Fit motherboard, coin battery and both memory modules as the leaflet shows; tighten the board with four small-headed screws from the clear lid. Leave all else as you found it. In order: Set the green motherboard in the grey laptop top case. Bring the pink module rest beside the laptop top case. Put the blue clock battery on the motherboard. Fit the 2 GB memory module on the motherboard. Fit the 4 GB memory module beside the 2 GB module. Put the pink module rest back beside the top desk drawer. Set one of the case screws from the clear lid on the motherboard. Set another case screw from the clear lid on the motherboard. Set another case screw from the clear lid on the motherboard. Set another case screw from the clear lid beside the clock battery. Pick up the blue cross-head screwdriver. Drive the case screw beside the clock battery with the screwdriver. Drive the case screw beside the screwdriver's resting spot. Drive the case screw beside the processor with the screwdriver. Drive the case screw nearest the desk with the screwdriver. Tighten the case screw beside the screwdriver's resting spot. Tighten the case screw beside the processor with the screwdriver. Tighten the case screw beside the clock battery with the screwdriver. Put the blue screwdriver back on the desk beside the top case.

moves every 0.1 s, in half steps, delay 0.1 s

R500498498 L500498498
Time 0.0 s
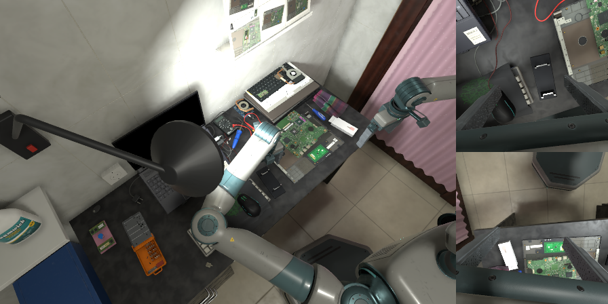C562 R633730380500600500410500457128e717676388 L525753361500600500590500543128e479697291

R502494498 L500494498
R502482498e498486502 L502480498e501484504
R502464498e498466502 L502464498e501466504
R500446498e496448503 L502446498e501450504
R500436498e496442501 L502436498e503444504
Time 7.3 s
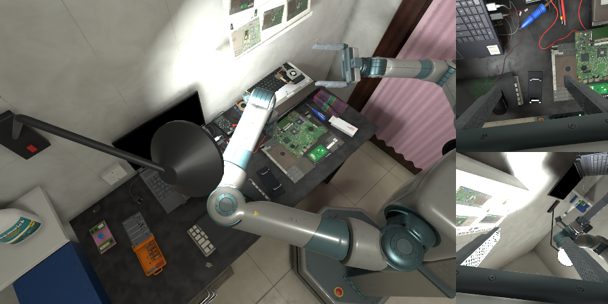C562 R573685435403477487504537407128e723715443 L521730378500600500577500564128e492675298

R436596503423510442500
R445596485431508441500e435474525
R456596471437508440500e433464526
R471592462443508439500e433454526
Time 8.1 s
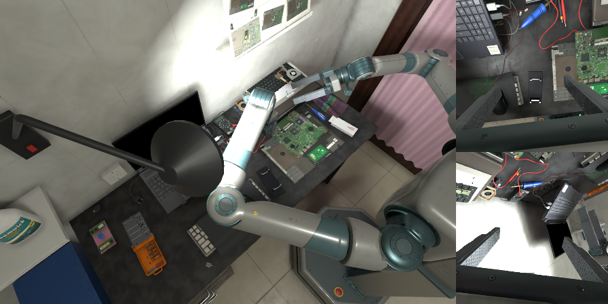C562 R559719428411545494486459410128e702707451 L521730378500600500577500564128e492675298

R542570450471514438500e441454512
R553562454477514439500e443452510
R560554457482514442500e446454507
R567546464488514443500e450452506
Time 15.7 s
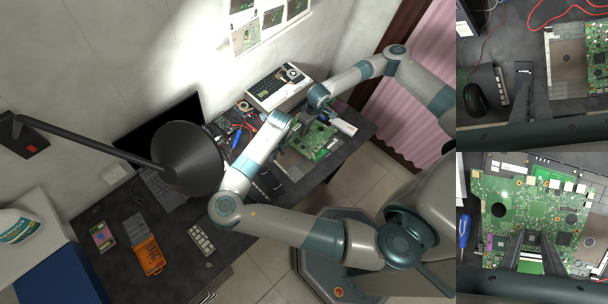C562 R582774416499600501429500429034e659698449 L536751372500600500577500564008e492686299

R534498476498422498500e515488506
R522498484500410498500
R518498487500406500500
R516498489500406500500
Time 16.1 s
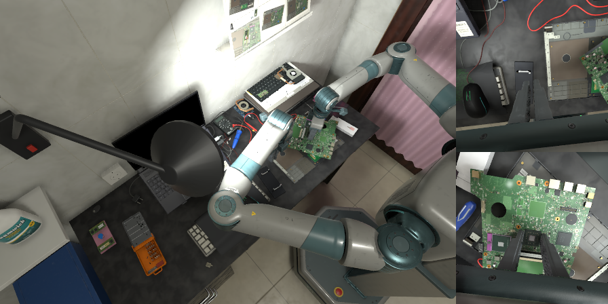C562 R588774412500600500471500404034e663697451 L536751372500600500577500564008e492686299

R516498489500408500500
R516498489500408500500
R516500489500410500500e502488502
R514508489500422500500
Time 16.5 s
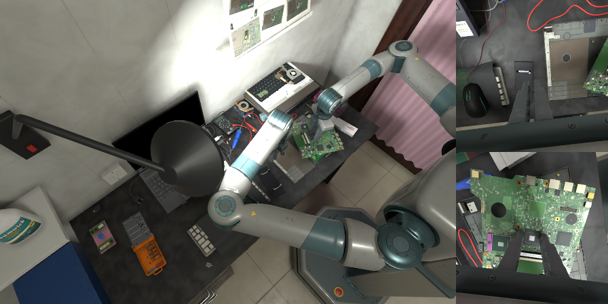C562 R591774411500600500529500404034e664695451 L536751372500600500577500564008e492686299

R510516490500440500500
R507524495500462500500
R504526497
R504518499500494500500
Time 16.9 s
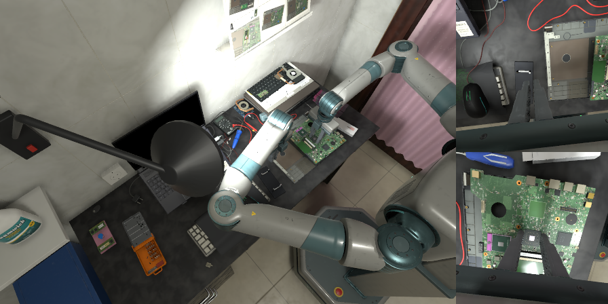C562 R592778409500600500560500420034e665695451 L536751372500600500577500564008e492686299

R504508497
hold
hold
hold
R500500500
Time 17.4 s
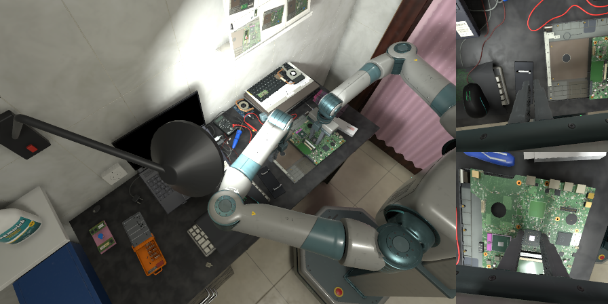C562 R593780409500600500561499421034e665697451 L536751372500600500577500564008e492686299

R498502500
R498504500
R498504500502498502500
R498504500
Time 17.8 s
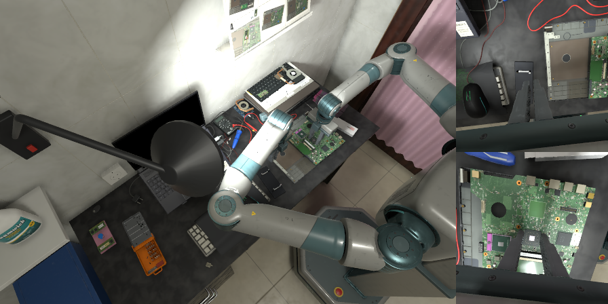C562 R592780409500600500561499421034e665697451 L536751372500600500577500564008e492686299

R500504500500500500510
R500502500500500500509
hold
hold
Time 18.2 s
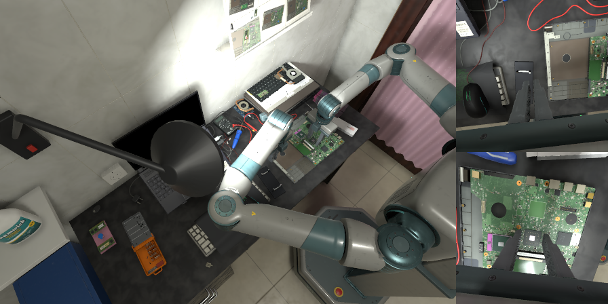C562 R592781410500600500562500421043e664698451 L536751372500600500577500564008e492686299

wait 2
R502488498
R502474498
R502452498
R502440500
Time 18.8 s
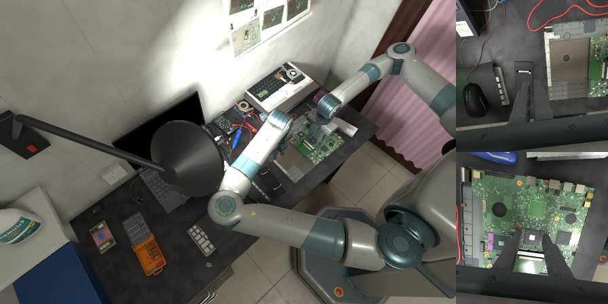C562 R592780410500600500562500421043e664697451 L536751372500600500577500564008e492686299

R502442500
R502456500
R502474498 L502498500
hold
